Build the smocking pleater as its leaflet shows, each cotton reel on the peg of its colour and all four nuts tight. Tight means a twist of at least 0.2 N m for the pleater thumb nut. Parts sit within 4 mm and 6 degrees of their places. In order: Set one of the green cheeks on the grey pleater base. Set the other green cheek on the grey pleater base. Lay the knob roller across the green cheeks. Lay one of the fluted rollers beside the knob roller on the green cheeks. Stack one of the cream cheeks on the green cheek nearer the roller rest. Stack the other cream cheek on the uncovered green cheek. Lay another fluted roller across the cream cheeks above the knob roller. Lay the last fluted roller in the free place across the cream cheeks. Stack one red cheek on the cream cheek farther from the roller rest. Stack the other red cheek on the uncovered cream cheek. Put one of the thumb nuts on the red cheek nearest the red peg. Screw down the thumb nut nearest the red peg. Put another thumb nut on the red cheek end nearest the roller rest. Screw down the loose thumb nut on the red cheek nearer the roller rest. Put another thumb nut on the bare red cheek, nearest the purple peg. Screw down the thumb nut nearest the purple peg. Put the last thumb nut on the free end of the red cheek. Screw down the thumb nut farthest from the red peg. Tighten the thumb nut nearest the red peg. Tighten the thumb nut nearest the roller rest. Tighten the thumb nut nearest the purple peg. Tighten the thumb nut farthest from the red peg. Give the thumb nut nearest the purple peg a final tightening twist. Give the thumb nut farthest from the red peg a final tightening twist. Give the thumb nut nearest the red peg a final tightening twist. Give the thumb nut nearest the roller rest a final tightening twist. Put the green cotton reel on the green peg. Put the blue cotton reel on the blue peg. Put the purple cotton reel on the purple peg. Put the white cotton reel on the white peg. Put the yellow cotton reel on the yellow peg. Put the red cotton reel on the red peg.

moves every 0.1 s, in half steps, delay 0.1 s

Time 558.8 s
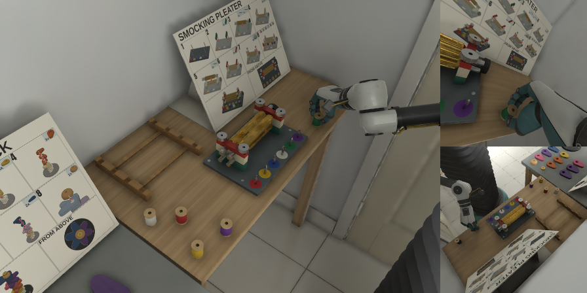C545 R578687470493599516460483590020t515528624i524563625m506563625r490540560l479539554e669629422

R499470496
R487448484r500501498l500501499
R468434464
R447436443
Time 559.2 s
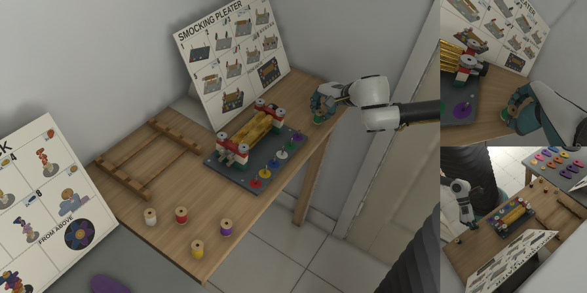C545 R578682469493599516460483590020t515528624i524563625m506563625r490541557l479540552e670628424

R431452424t502513497r499501499l500501499
R426470416
R426484416
R436496429
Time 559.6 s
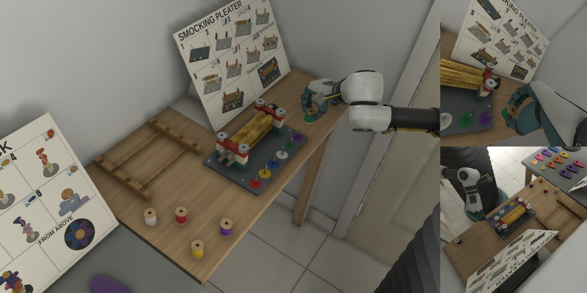C545 R566672456493599516460483590020t515528624i524563625m506563625r490542556l478541551e658637411

R451504444
R469508466
R486510483
R496510493
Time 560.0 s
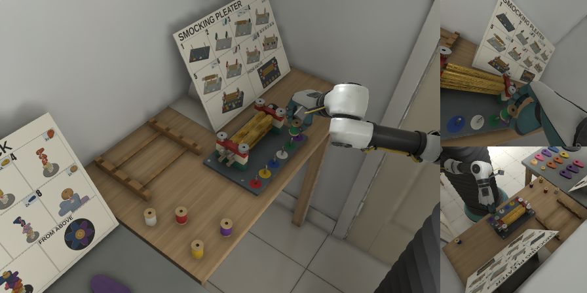C545 R556673444494599516460483590020t515528624i524563625m506563625r490542556l478541551e646642396

hold
hold
hold
hold
hold
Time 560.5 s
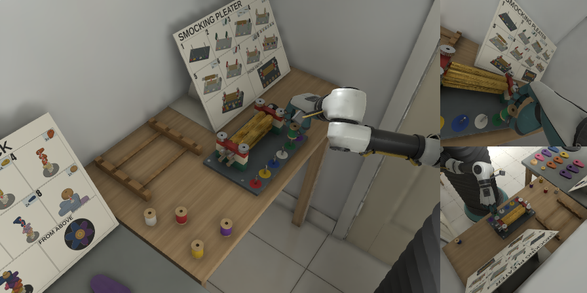C545 R555675444493599516460483590020t515528624i524563625m506563625r490542556l478541551e646643394

hold
R500496500
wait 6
R500500497497500500500
R500502497493500499500
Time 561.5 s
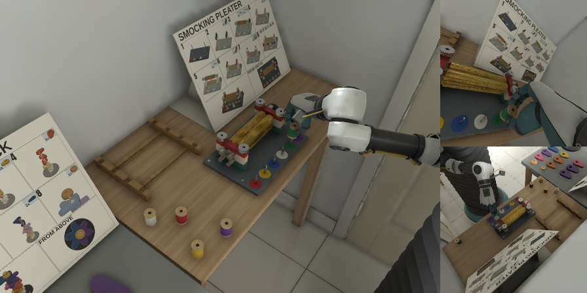C545 R555674444493599516460483590020t515528624i524563625m506563625r490542556l478541551e646643395

R500504497492500497500
R499506499
R500508497
R500508497
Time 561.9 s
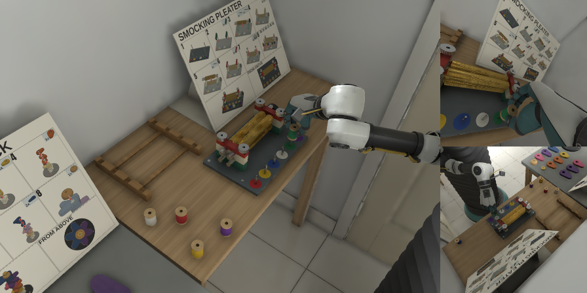C545 R555676444495599511460488591020t515528624i524563625m506563625r490542556l478541551e645642396

R500508497
R500508497
R501508499
R501510499
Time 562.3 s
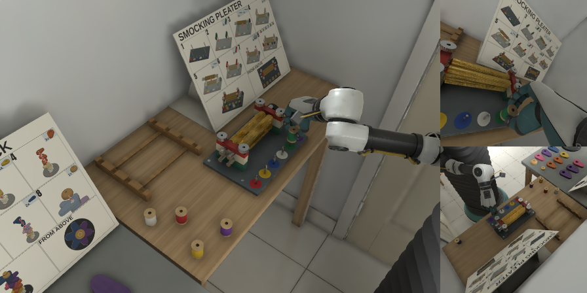C545 R555678443494599511460487591020t515528624i524563625m506563625r490542556l478541551e645642395

R499508499
R499508499
R499508499
R501510499t500513496i499494499r500501500l500501500
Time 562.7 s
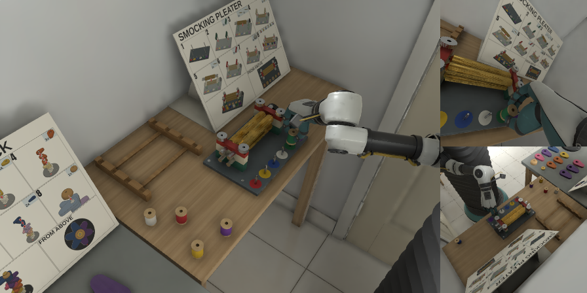C545 R555680444494599511460487591020t515528624i524563625m506563625r490542556l478541551e645642395

R500508497
R500508497
R500508497
R501508499
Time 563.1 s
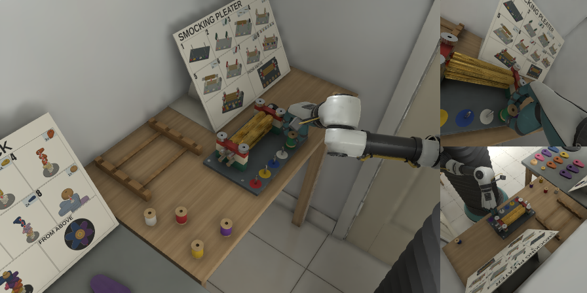C545 R555682443494599511460488591020t515529624i524563625m506563625r490543556l478542551e645643395

R501506499
hold
hold
hold
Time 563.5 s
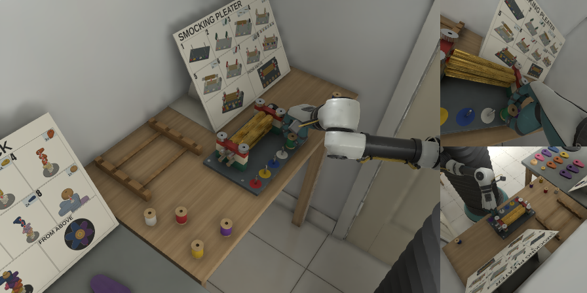C545 R555684443494599511460487591020t515528624i524564625m506564625r490543556l478542551e646643395

Rt501506499i499497499m500497499
Rt500499500i500499500m500499500
Rt500498500i500502500m500502500
Rt500496500i500504500m500504500
Rt500495500i500507500m500507500r500499502l500499501
Rm500506500r500500504l501498505
Rt500498500m500503500r500499504l501499503
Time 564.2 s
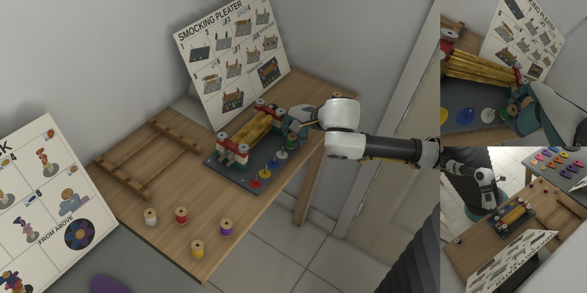C545 R555684443495599511460488591031t514524624i524569626m506569625r490542557l478541552e646643394

Rr500497504l501499505
Rt501500500r500498504l501499504
Rr500499505
Rl500499502
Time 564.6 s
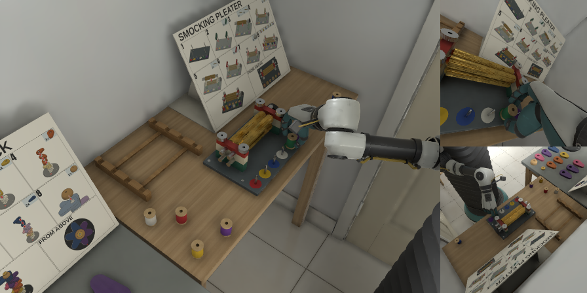C545 R555684443495599511460488591034t515522624i524571626m506571625r490540563l479540558e646643394

hold
Rr500500501l500500501
R499494499t500497501i500503500m500503500
R499480499
R503466503500502500500t500498500m500503500
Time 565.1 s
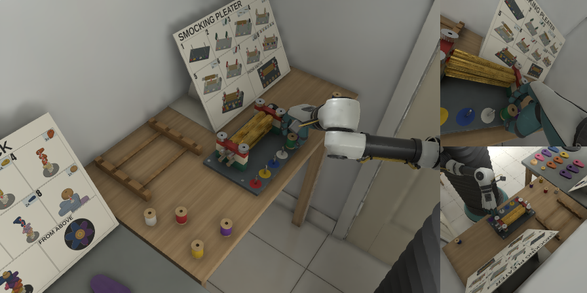C545 R555684443495599511460488591037t515521625i524573626m506572625r490540566l478539559e646643394

R520460523500510500500
R536462546501520501500
R554472567503528500500
R564482580503534500500
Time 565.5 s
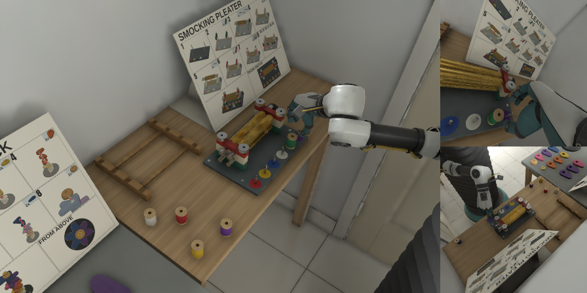C545 R560677450495599512469487594039t515520624i524574626m506574625r490540566l478539559e647641400

R570488586503538500500
R568490587503538500500
R567494586503538497500
R568496587503538497500
